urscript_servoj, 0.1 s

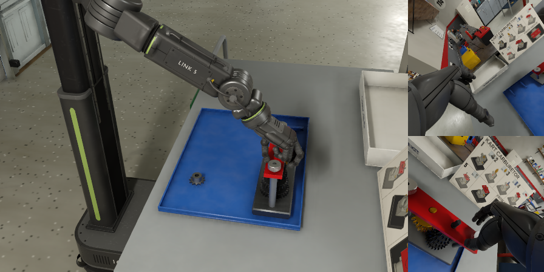R joints 83 58 -117 61 99 -22 6, 607 -480 151, 0 -1 -100, 100 -4 0, 39, tips 12 13 105, 20 64 105, 5 65 105, -8 34 56, -18 33 50. L joints 135 0 -113 88 -81 68 -95, 500 -102 486, 0 0 -100, -100 0 0, 81, tips 13 10 103, 18 -89 104, 3 -90 105, -11 -90 102, -24 -88 86. Torso joints 888. Base. Camera 644 -1302 797, -20 79 -58, 98 22 -4
servoj([1.4469, 1.0097, -2.0439, 1.0609, 1.7254, -0.3893, 0.1128]) # right
rq_move(131) # right
set_thumb([0.012, 0.013, 0.105]) # right
set_index([0.020, 0.064, 0.105]) # right
set_middle([0.005, 0.065, 0.105]) # right
set_ring([-0.008, 0.034, 0.056]) # right
set_little([-0.018, 0.033, 0.050]) # right
servoj([2.3549, -0.0039, -1.9649, 1.5397, -1.4087, 1.1844, -1.6574]) # left
rq_move(0) # left
set_thumb([0.013, 0.010, 0.103]) # left
set_index([0.018, -0.089, 0.104]) # left
set_middle([0.003, -0.090, 0.105]) # left
set_ring([-0.011, -0.090, 0.102]) # left
set_little([-0.024, -0.088, 0.086]) # left
set_torso([0.888])
set_base([0.000, 0.000, 0.0000])

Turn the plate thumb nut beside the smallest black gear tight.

servoj([1.4869, 1.0984, -2.0891, 1.1890, 1.6355, -0.3641, 0.2005]) # right
rq_move(140) # right
set_thumb([0.013, 0.015, 0.105]) # right
set_index([0.020, 0.064, 0.104]) # right
set_ring([-0.008, 0.034, 0.055]) # right
servoj([2.3567, -0.0094, -1.9627, 1.5365, -1.4067, 1.1874, -1.6559]) # left
set_base([0.000, 0.000, 0.0004])
